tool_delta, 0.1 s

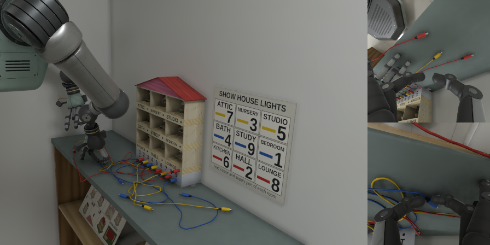R -337 535 1333, 12 97 22, -79 -4 61, 10, tips 0 -16 129, 23 94 136, 0 12 131, -23 94 136. L -453 412 1491, 26 97 -5, 17 1 99, 12, tips 0 16 129, 23 -102 129, 0 -14 131, -23 -103 129. Base. Camera 542, 1 25 97, 100 -4 0

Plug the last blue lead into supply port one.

R497501488502500499499t500500500i500493505m500500500r500501500 L500500500500500500501t500500500i500500500m500500500r500500500 B500500500
